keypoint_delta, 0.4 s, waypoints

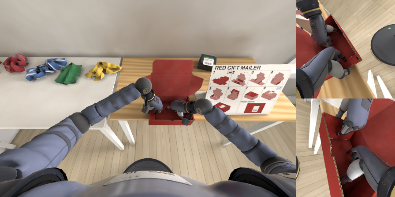R 155 616 315, 0 100 1, -73 0 68, 68, tips 17 -10 122, 15 103 125, 7 43 74, -10 40 66, -21 40 59. L 16 580 306, -32 95 0, -95 -32 0, 12, tips 16 -29 123, 16 -69 125, 7 -43 72, -10 -40 65, -21 -39 58. Base. Head 0 55. Camera 1430, 0 82 58, 100 0 0

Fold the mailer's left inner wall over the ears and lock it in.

R499512500496497503517502482t501501500i502489503m500500500r500500500l500500500 L499501502510504500488497500t501490498i501510498m500500497r500500499l500500498 B500500500 E500500
